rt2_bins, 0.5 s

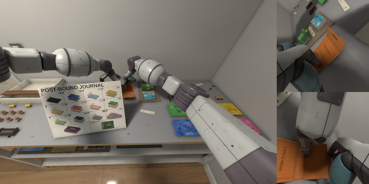R 896 131 24, 5 -32 -95, 37 89 -28, 33, tips 23 21 137, 23 95 139, 9 54 93. L 819 238 34, 18 27 -95, -19 95 23, 84, tips 22 14 152, 21 -128 153, 8 -54 93. Base. Head 5 43. Camera 220 7 570, 73 6 -68, 9 -100 0

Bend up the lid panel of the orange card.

0 110 126 150 138 155 118 184 128 128 128 128 128 128 128 128 128 128 128 128 129 127 128 71 128 128 128 128 127 128 128 128 128 128 128 128 128 128
